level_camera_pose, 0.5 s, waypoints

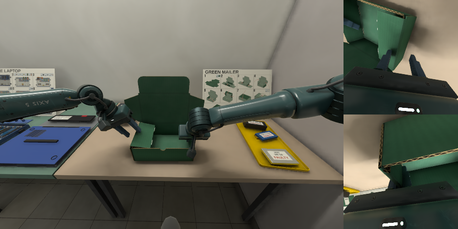R 83 372 379, 0 86 51, -100 0 1, 9. L -167 324 373, 43 89 17, -90 44 1, 49. Base. Camera 407, 0 53 85, 100 0 0
R521593345500586551400500501009 L458581343543589517410544501049 B500500500

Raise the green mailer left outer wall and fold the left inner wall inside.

R520594345500587550400499501006 L468585344517595526401517501048
